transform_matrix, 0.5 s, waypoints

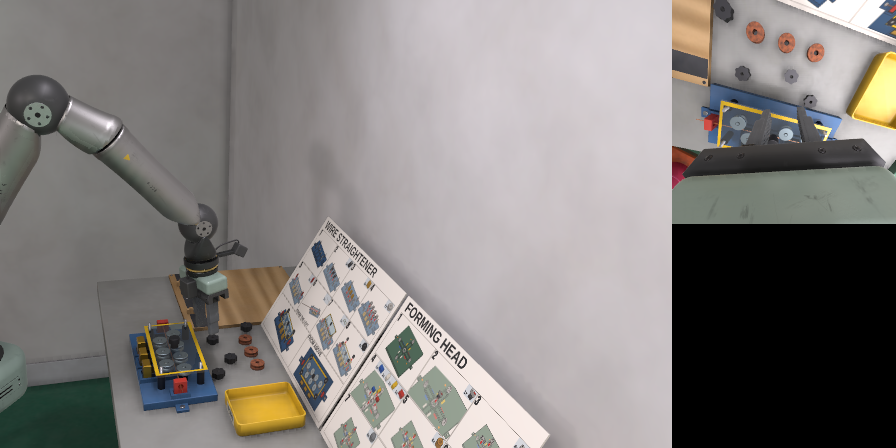R 296 -396 88, 6 -7 -100, -53 -85 3, 37. Base. Camera -945 -993 807, 91 25 -33, 29 -96 7
matrix: 0.844 -0.533 0.056 0.296 -0.529 -0.846 -0.069 -0.396 0.084 0.029 -0.996 0.088; gripper: 0.037
base: 0.000 0.000 0.000

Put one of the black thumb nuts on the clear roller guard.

matrix: 0.984 -0.180 0.004 0.324 -0.180 -0.984 -0.002 -0.436 0.004 0.002 -1.000 0.042; gripper: 0.040
